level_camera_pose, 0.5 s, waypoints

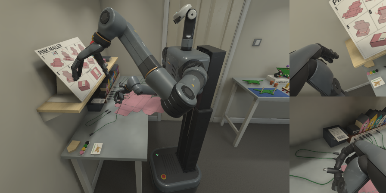R -207 581 886, -29 90 -33, -59 10 80, 0, tips 17 33 108, 25 54 109, 6 45 64, -14 43 56. L -219 220 554, 0 100 0, 99 0 15, 96, tips 17 13 122, 29 -106 123, 6 -107 125, -18 -107 121. Base. Camera 743, 0 51 86, 100 0 0
R448645472471590467441510580000t500500500i500500500m500500500r500500500 L445555388500600500599500515096t500500500i500500500m500500500r500500500 B500500500

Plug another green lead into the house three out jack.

R448645468471590466439510579000t502506498i500495497m500500501 L447555387500600500599500516096 B500500493
